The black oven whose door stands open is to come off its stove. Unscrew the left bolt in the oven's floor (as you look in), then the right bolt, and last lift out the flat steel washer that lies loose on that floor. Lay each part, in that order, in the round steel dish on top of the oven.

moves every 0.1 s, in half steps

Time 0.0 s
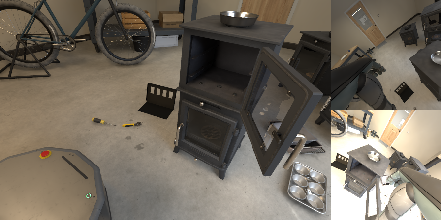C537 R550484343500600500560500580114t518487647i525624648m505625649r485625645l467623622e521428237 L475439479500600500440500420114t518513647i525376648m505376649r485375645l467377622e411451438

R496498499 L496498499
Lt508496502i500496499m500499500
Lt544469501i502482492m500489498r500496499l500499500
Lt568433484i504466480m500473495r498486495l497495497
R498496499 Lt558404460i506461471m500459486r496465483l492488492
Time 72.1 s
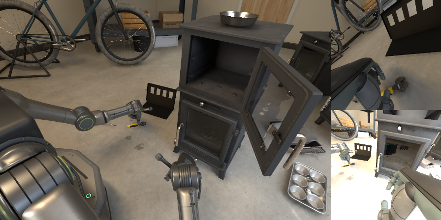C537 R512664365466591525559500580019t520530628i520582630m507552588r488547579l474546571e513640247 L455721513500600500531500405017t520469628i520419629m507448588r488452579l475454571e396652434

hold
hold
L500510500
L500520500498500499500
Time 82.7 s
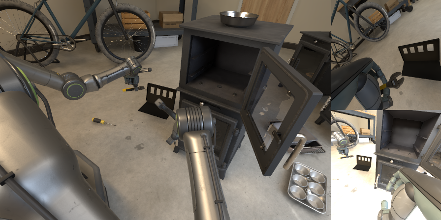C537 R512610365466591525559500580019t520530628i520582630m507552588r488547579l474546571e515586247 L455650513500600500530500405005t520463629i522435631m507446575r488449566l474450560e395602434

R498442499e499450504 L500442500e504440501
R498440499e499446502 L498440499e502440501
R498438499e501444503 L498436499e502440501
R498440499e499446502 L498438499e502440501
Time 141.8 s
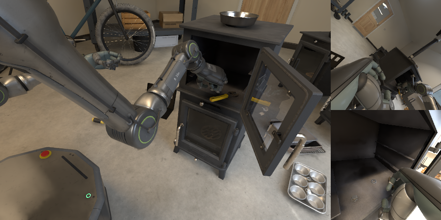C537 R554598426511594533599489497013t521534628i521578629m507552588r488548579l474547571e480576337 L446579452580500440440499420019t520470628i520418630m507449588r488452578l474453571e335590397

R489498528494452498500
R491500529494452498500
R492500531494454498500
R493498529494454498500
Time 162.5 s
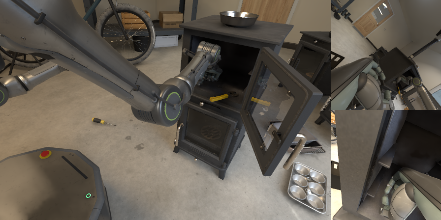C537 R548603448488597520561491579002t521540628i522568630m508552587r488549579l475548570e496564344 L446579452580500440440499420019t520470628i520418630m507449588r488452578l474453571e335590397

Rt497509496
Rt497510496i503491495
Rt496510496
Rt497511496i503490495
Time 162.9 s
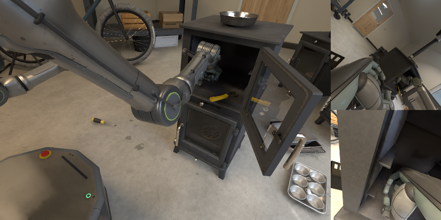C537 R547603448488597520561491579000t517541628i527565630m508552587r488549579l475548570e496564344 L446579452580500440440499420019t520470628i520418630m507449588r488452578l474453571e335590397

Rt498511497
Ri499492496
Rt495502500i502500501
Rt493499500i504505501
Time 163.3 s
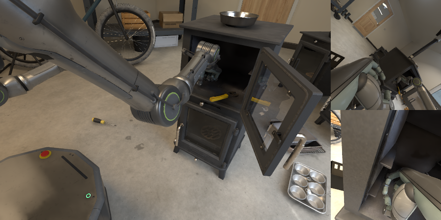C537 R547603448488597520561491579000t513543628i529562629m508552587r488549579l475548570e495565344 L446579452580500440440499420019t520470628i520418630m507449588r488452578l474453571e335590397

Rt493498500i505506501
Rt498496500i501506500
Rt505495500i496505500
Rt510495500i491505500
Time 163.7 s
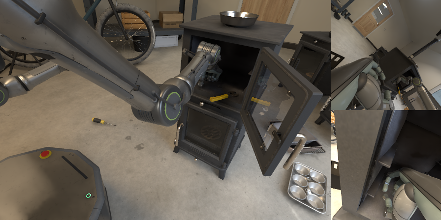C537 R548604448488597519561492579005t512539628i530570630m508552587r488549579l475548570e496564344 L446579452580500440440499420019t520470628i520418630m507449588r488452578l474453571e335590397

Rt511497500i490503500
Rt508500500i494500500
Rt503505499i498494499
Rt501509497i501490497
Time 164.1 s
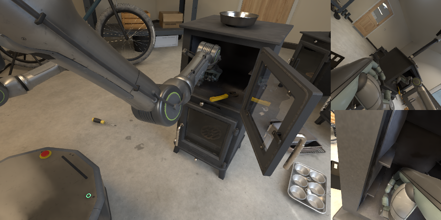C537 R548604448488597520561492579003t522540627i522568629m508552587r488549579l475548570e496564344 L446579452580500440440499420019t520470628i520418630m507449588r488452578l474453571e335590397

Rt501510497i502490497
Rt499509497i502491497
Rt498509497
Rt497509496
R498500499t497510496i502491495
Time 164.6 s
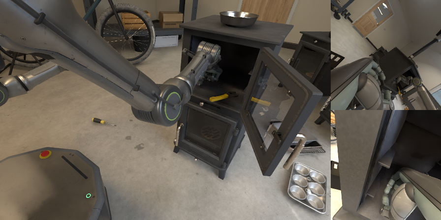C537 R548603448488597520561491579002t520540628i523567631m508552587r488549579l475548570e496564344 L446579452580500440440499420019t520470628i520418630m507449588r488452578l474453571e335590397

Rt497510496i503491495
Rt497511496i503490495
Rt497511497
Ri500492496
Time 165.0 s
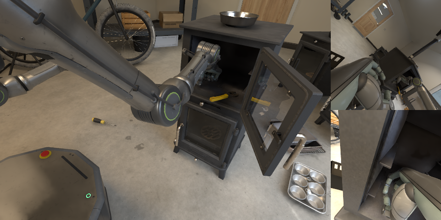C537 R547603448488597520561491579000t517542628i528564630m508552587r488549579l475548570e496564344 L446579452580500440440499420019t520470628i520418630m507449588r488452578l474453571e334590397

hold
Rt495500500i504504501
Rt493498500i505507502
Rt495497500i504508502
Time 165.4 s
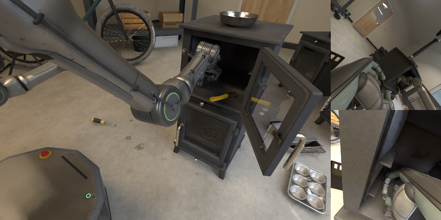C537 R548604448488597520561491579000t511543628i531564629m508552587r488549579l475548570e496564344 L446579452580500440440499420019t520470628i520418630m507449588r488452578l474453571e335590397

R500498500t501495500i498506501
Rt508495500i493505500
Rt511496500i489504500
Rt509498499i492501499
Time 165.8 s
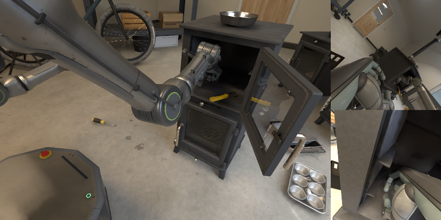C537 R548604448488597519561492579007t517538628i526572630m508552587r488549579l475548570e496564344 L446579452580500440440499420019t520470628i520418630m507449588r488452578l474453571e335590397

Rt505502499i497497498
Rt502508498i500491497
Rt501511498i502489497
Rt498509498
